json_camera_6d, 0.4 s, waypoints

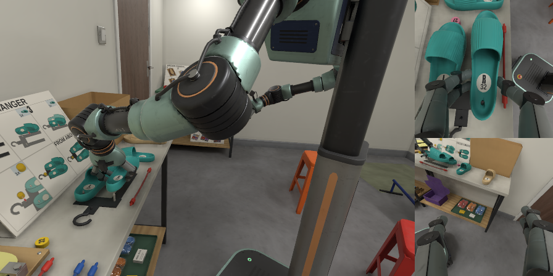R 143 -114 1187, -88 47 -4, -31 -52 79, 126, tips 0 -75 146, 12 74 147, -12 74 147. L -268 116 704, -5 63 78, 100 7 1, 38, tips 0 28 145, 12 -27 147, -12 -27 146. Base. Camera 430, 7 -94 -34
{"right": {"position": [0.143, -0.114, 1.187], "rotation": [-0.351, -0.712, -0.609, -0.311, -0.524, 0.793], "gripper": 0.126, "thumb": [0.000, -0.075, 0.146], "index": [0.012, 0.074, 0.147], "middle": [-0.012, 0.074, 0.147]}, "left": {"position": [-0.268, 0.116, 0.704], "rotation": [0.047, -0.774, 0.632, 0.998, 0.066, 0.007], "gripper": 0.038, "thumb": [0.000, 0.028, 0.145], "index": [0.012, -0.027, 0.147], "middle": [-0.012, -0.027, 0.146]}, "base": [0.000, 0.000, 0.000]}

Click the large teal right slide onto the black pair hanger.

{"right": {"position": [0.143, -0.114, 1.188], "rotation": [-0.351, -0.712, -0.608, -0.311, -0.524, 0.793], "gripper": 0.126, "thumb": [0.000, -0.075, 0.146], "index": [0.012, 0.074, 0.147], "middle": [-0.012, 0.074, 0.147]}, "left": {"position": [-0.271, 0.140, 0.711], "rotation": [0.048, -0.773, 0.633, 0.998, 0.068, 0.008], "gripper": 0.029, "thumb": [0.000, 0.009, 0.138], "index": [0.012, -0.004, 0.138], "middle": [-0.012, -0.020, 0.144]}, "base": [0.000, 0.000, 0.000]}
